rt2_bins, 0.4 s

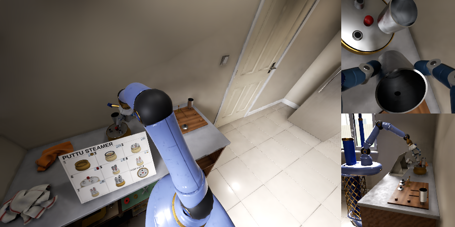R 654 144 255, 51 11 -85, 56 -80 23, 50, tips 0 -34 146, 28 16 146, -29 16 146. Base. Camera 15 116 785, 66 -31 -68, -42 -91 0

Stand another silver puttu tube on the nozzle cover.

0 117 189 126 125 135 154 192 128 128 128 128 128 128 128 128 128 128 128 128
